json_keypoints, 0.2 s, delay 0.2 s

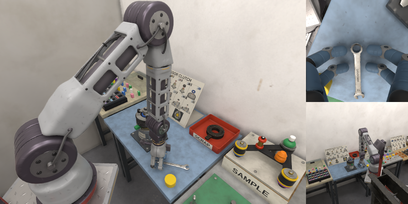R 486 -272 3, 0 0 -100, 98 -21 0, 31, tips 18 -23 130, 18 24 131, -18 23 131, -18 -23 131. Base. Camera -16 -313 709, 82 9 -56, 7 -100 -6
{"arm": {"points": [485.5, -272.2, 123.2, 460.6, -267.2, 3.1, 510.7, -277.7, 3.2], "thumb": [18.0, -23.4, 130.5], "index": [18.4, 23.7, 130.9], "middle": [-18.4, 23.1, 130.5], "ring": [-18.4, -23.2, 130.5]}, "base": [0.0, 0.0, 0.000]}

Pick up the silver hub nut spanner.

{"arm": {"points": [485.4, -272.2, 119.2, 460.8, -267.4, -0.9, 510.6, -277.9, -0.7], "thumb": [18.0, -22.7, 130.5], "index": [18.4, 23.8, 130.8], "middle": [-18.4, 22.6, 130.5], "ring": [-18.4, -22.7, 130.4]}}
